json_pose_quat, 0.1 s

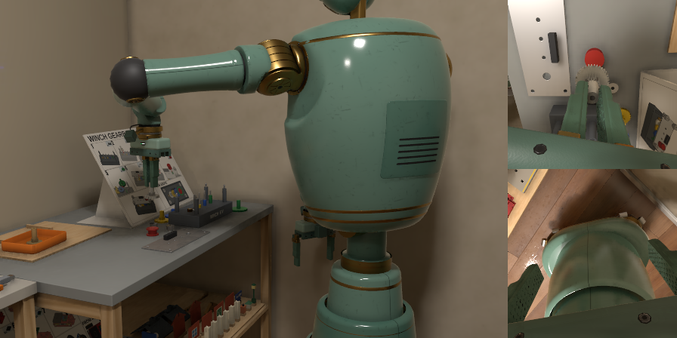R 283 -39 683, 0 0 -100, 0 -100 0, 110. L 370 434 947, 0 0 -100, 91 41 0, 11. Base. Camera -1004 871 1202, 87 -47 -15, -48 -88 0
{"right": {"position": [0.283, -0.039, 0.683], "rotation": [0.001, 1.000, 0.000, 0.000], "gripper": 0.110}, "left": {"position": [0.370, 0.434, 0.947], "rotation": [0.002, -0.542, -0.840, 0.002], "gripper": 0.011}, "base": [0.000, 0.000, 0.000]}

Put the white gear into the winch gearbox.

{"right": {"position": [0.282, -0.039, 0.683]}, "left": {"position": [0.393, 0.388, 0.946], "rotation": [-0.002, -0.610, -0.792, 0.002], "gripper": 0.000}}
